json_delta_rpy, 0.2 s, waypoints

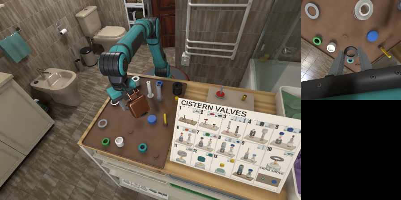R 817 -285 190, 0 0 -100, -46 89 0, 32. Base. Camera 1304 -191 737, -67 2 -74, 15 98 -11

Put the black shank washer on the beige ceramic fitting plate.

{"arm": {"position": {"x": -2.0, "y": 67.0, "z": 19.5}, "rotation": {"roll": 0.4, "pitch": 0.0, "yaw": -2.4}, "grip": 0.20}, "base": {"forward": 0.2, "left": 0.4, "turn_left": 0.0}}
